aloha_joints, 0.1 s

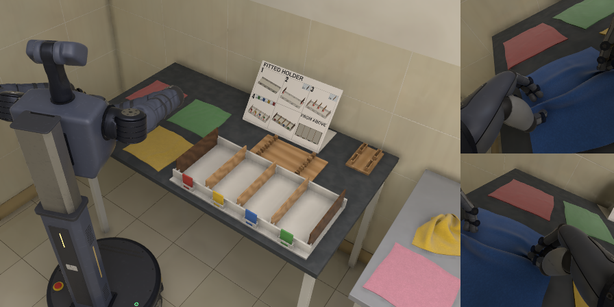R joints 77 10 -113 110 -154 96 -34, 475 21 20, 28 20 -94, 86 -49 15, 0, tips 16 48 122, 25 52 126, 5 48 124, -10 43 56, -22 42 51. L joints 58 54 -82 97 76 -30 16, 543 157 6, -8 -31 -95, -87 49 -9, 23, tips 16 -31 123, 23 -69 125, 6 -68 124, -10 -40 61, -22 -40 56. Torso joints 680. Base. Camera -1064 -816 1336, 74 15 -66, 23 -97 2
[1.020, 0.935, -1.426, 1.700, 1.321, -0.532, 0.287, 0.24, 0.016, -0.031, 0.123, 0.023, -0.069, 0.125, 0.006, -0.068, 0.124, -0.010, -0.040, 0.061, -0.022, -0.040, 0.056, 1.344, 0.174, -1.978, 1.918, -2.696, 1.681, -0.600, 0.00, 0.016, 0.048, 0.122, 0.025, 0.052, 0.126, 0.005, 0.048, 0.124, -0.010, 0.043, 0.056, -0.022, 0.042, 0.051, 0.680, 0.000, 0.000, 0.000]

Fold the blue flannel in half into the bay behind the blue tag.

[1.011, 0.938, -1.427, 1.700, 1.324, -0.520, 0.281, 0.29, 0.015, -0.029, 0.124, 0.024, -0.069, 0.125, 0.006, -0.069, 0.125, -0.010, -0.041, 0.065, -0.021, -0.039, 0.059, 1.344, 0.173, -1.978, 1.917, -2.696, 1.680, -0.601, 0.00, 0.015, 0.046, 0.123, 0.024, 0.051, 0.126, 0.006, 0.050, 0.125, -0.011, 0.043, 0.055, -0.022, 0.042, 0.051, 0.680, 0.000, 0.000, 0.000]
